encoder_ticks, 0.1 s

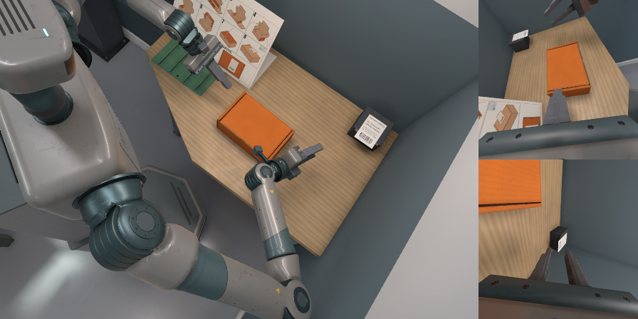R joints 45 44 -85 119 -17 -70 -4, 646 -182 1023, 90 7 -42, 42 9 90, 35. L joints 31 58 -58 129 48 -50 -3, 494 160 1016, 38 -55 -75, -90 -42 -15, 0. Torso joints 917. Base. Camera 180 -358 2099, 20 23 -95, 89 -45 8
2558,2552,1083,3397,1852,1257,2000,35,2396,2706,1383,3519,2592,1485,2011,0,917,0,0,2048

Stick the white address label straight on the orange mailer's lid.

2508,2538,1111,3252,1636,1369,2153,39,2481,2656,1364,3471,2706,1382,2057,0,917,0,0,2048
